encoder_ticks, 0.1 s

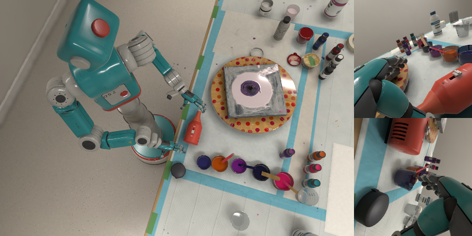R joints 34 11 -68 93 2 -49 -16, 343 74 89, 65 -12 -75, 18 98 0, 63, tips 10 -21 74, 14 82 75, 3 83 75, -8 83 72, -19 78 60. L joints -47 8 20 133 8 -23 51, 222 240 114, 58 -24 -78, -68 -67 -30, 63, tips 10 21 74, 13 -82 74, 3 -82 75, -8 -83 72, -19 -80 58. Torso joints 438. Camera 533 88 1073, -31 8 -95, 47 88 -8
2429,2178,1274,3111,2068,1485,1861,63,10,-21,74,14,82,75,3,83,75,-8,83,72,-19,78,60,1518,2140,2271,3562,2143,1786,2626,63,10,21,74,13,-82,74,3,-82,75,-8,-83,72,-19,-80,58,438

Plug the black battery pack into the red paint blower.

2429,2178,1274,3111,2068,1485,1861,63,10,-19,75,14,79,77,2,79,78,-8,80,75,-19,78,61,1518,2140,2271,3562,2143,1786,2626,63,10,19,75,13,-79,77,3,-79,78,-8,-79,75,-19,-77,60,438
